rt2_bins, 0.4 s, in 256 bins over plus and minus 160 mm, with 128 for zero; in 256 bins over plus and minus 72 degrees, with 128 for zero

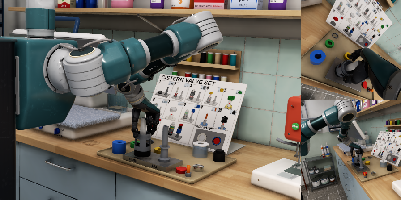R 489 -9 106, 1 -1 -100, 100 -6 1, 63, tips 15 8 125, 24 86 126, 7 86 125, -10 40 66, -21 39 60. Base. Camera -618 -881 469, 78 60 -17, 61 -79 4

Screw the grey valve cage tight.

0 127 129 127 128 129 205 87 128 128 128 128 128 128 128 128 128 128 128 128 128 128 128 128 128 128
